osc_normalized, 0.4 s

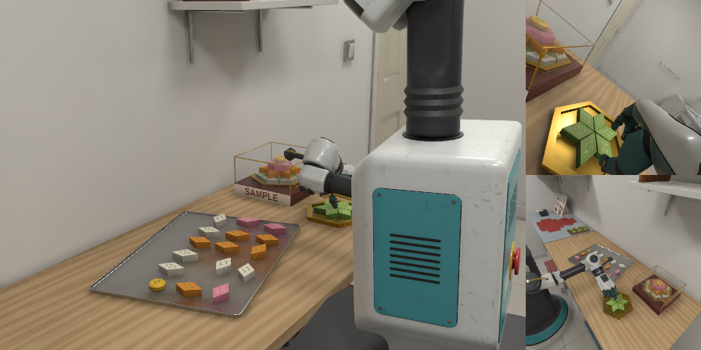R 379 -707 64, -1 -24 -97, -8 -97 24, 27, tips 15 18 124, 15 76 125, 6 43 74, -10 40 66, -21 38 59. Base. Camera -116 653 610, 45 -84 -32, -88 -47 -2

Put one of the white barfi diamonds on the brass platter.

[0.405, 0.395, 0.034, 0.107, -0.090, 0.298, 0.43, 0.000, 0.000, 0.000, 0.000, 0.000, 0.000, 0.000, 0.000, 0.000, 0.000, 0.000, 0.000, 0.000, 0.000, 0.000, 0.000, 0.000, 0.000]
